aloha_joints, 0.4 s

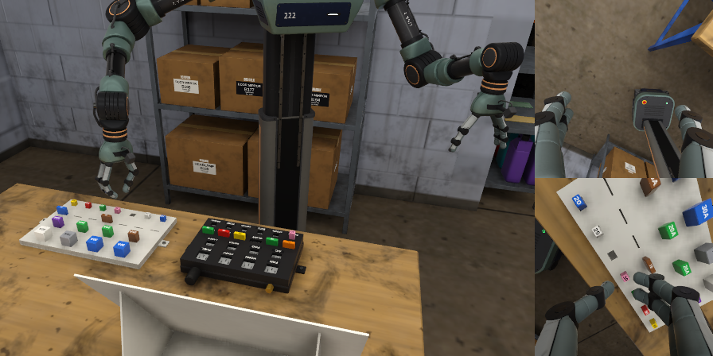R joints -28 67 85 64 -57 53, 321 -604 76, 6 -8 -99, 56 -82 10, 23, tips 0 -21 145, 12 20 147, -12 19 146. L joints 22 20 93 21 -115 91, 511 352 204, 0 0 -100, 0 -100 0, 126, tips 0 75 145, 12 -74 147, -12 -74 147. Torso joints 916. Base. Camera 1396 -466 678, -85 22 -48, 24 97 1
[0.386, 0.352, 1.622, 0.362, -2.005, 1.591, 1.00, 0.000, 0.075, 0.145, 0.012, -0.074, 0.147, -0.012, -0.074, 0.147, -0.485, 1.170, 1.489, 1.117, -0.986, 0.933, 0.19, 0.000, -0.021, 0.145, 0.012, 0.020, 0.147, -0.012, 0.019, 0.146, 0.916, 0.000, 0.000, 0.000]

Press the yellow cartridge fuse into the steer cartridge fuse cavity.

[0.385, 0.352, 1.623, 0.360, -2.005, 1.591, 1.00, 0.000, 0.075, 0.145, 0.012, -0.074, 0.147, -0.012, -0.074, 0.147, -0.645, 1.294, 1.251, 1.461, -0.780, 0.615, 0.18, 0.000, -0.021, 0.145, 0.012, 0.020, 0.147, -0.012, 0.020, 0.146, 0.916, 0.000, 0.000, 0.000]
